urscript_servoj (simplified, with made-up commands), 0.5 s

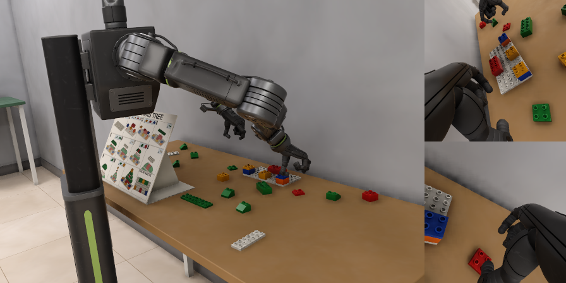R joints 63 42 -98 101 23 -62 89, 525 -161 58, 1 0 -100, 99 -11 1, 29, tips 13 11 91, 13 68 92, 6 37 62, -8 34 55, -18 33 50. L joints 86 55 -119 103 96 -24 -25, 477 179 111, 1 0 -100, -45 89 0, 28, tips 13 -11 90, 13 -67 92, 5 -37 63, -8 -34 55, -18 -33 50. Torso joints 768. Base. Camera -147 -1202 506, 35 90 -25, 92 -38 -8
right: servoj([1.0943, 0.7371, -1.7140, 1.7600, 0.3968, -1.0815, 1.5587])
right: rq_move(164)
right: set_thumb([0.013, 0.011, 0.091])
right: set_index([0.013, 0.068, 0.092])
right: set_middle([0.006, 0.037, 0.062])
right: set_ring([-0.008, 0.034, 0.055])
right: set_little([-0.018, 0.033, 0.050])
left: servoj([1.5061, 0.9646, -2.0787, 1.8045, 1.6832, -0.4123, -0.4433])
left: rq_move(165)
left: set_thumb([0.013, -0.011, 0.090])
left: set_index([0.013, -0.067, 0.092])
left: set_middle([0.005, -0.037, 0.063])
left: set_ring([-0.008, -0.034, 0.055])
left: set_little([-0.018, -0.033, 0.050])
set_torso([0.768])
set_base([0.000, 0.000, 0.0000])

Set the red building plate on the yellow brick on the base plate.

right: servoj([1.0600, 0.7407, -1.7053, 1.7351, 0.3699, -1.1019, 1.6177])
right: set_thumb([0.012, 0.011, 0.091])
left: set_thumb([0.012, -0.011, 0.091])
left: set_index([0.013, -0.068, 0.091])
left: set_middle([0.005, -0.037, 0.062])
set_base([0.000, 0.000, -0.0001])
